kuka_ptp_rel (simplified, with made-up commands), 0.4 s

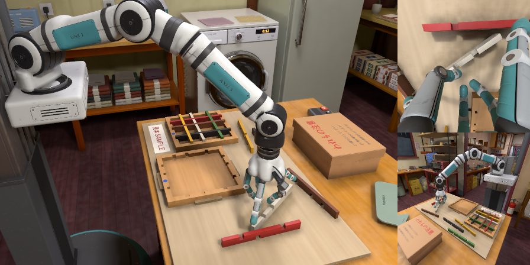R joints 33 66 64 1 50 -158, 633 -362 59, 1 0 -100, -57 82 0, 24, tips 0 -20 147, 112 -36 130, 12 16 146, -12 16 147, -112 -36 130. Torso joints 784. Base. Camera 277 -1018 710, 21 83 -51, 97 -25 -1

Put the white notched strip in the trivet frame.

PTP_REL {A1 -0.32, A2 1.04, A3 -2.23, A4 -0.02, A5 1.20, A6 0.34}
GRIP(24.7)
